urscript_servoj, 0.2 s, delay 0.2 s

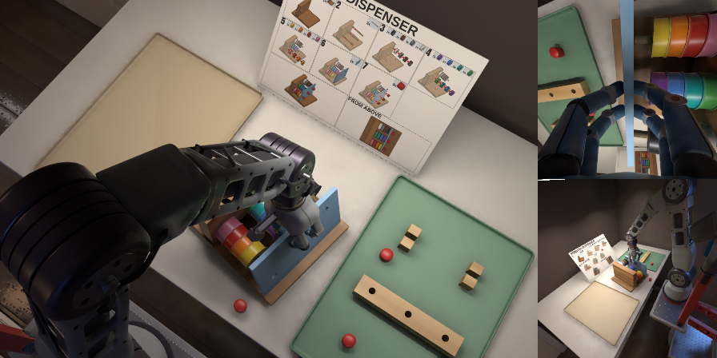R joints 11 11 130 -15 40 -78, 676 -114 137, -2 -17 -99, 19 97 -17, 3, tips 18 -9 146, 18 11 146, -18 11 146, -18 -9 146. Torso joints 342. Base. Camera 414 -245 1124, 30 22 -93, 57 -82 -1
servoj([0.1905, 0.1852, 2.2756, -0.2651, 0.6912, -1.3662])
rq_move(248)
set_thumb([0.018, -0.009, 0.146])
set_index([0.018, 0.011, 0.146])
set_middle([-0.018, 0.011, 0.146])
set_ring([-0.018, -0.009, 0.146])
set_torso([0.342])
set_base([0.000, 0.000, 0.0000])

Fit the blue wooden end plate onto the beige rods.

servoj([0.1587, 0.1881, 2.2729, -0.2680, 0.6996, -1.3349])
rq_move(255)
set_thumb([0.019, 0.015, 0.133])
set_index([0.018, -0.024, 0.125])
set_middle([-0.018, -0.020, 0.127])
set_ring([-0.018, 0.022, 0.127])
set_base([0.000, 0.000, 0.0002])
